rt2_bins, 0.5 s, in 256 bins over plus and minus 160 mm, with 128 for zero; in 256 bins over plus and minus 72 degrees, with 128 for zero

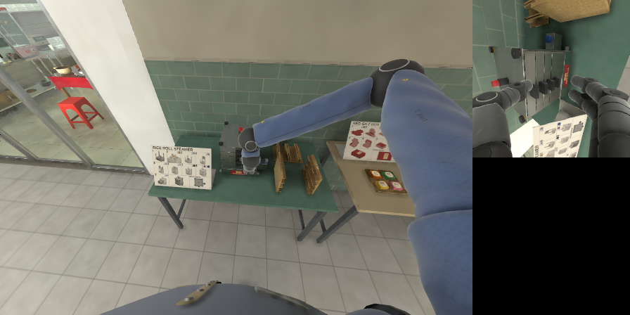R 763 -11 311, 66 1 -75, -75 1 -66, 70, tips 0 -47 176, 15 46 178, -15 46 178. Base. Camera 139 3 974, 70 7 -72, 10 -100 0

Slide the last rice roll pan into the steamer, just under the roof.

0 78 63 141 127 142 128 136 128 128 128 128 128 128 128 128 128 128 128 128
